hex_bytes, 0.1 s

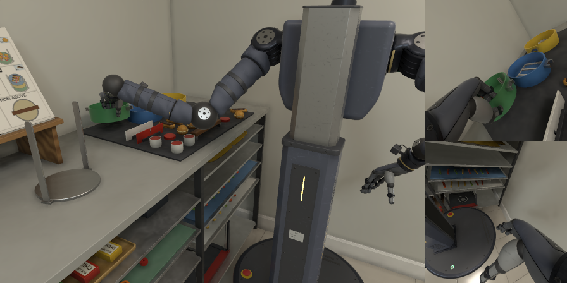R 588 590 921, -25 92 -30, -33 21 92, 96, tips 15 -12 123, 21 106 124, 4 106 125, -13 107 122, -28 104 102. L -375 359 1151, -14 93 34, 37 37 -85, 0, tips 16 -38 124, 21 -55 125, 4 -50 125, -13 -50 122, -27 -59 109. Base. Camera 1253, 0 39 92, 100 0 0

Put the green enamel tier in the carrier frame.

8008008008008008000008008008008008008008008008008008008008008008008427BC7A280F7EF7F7FFF800800800800800800800800800800800800800800800800800800
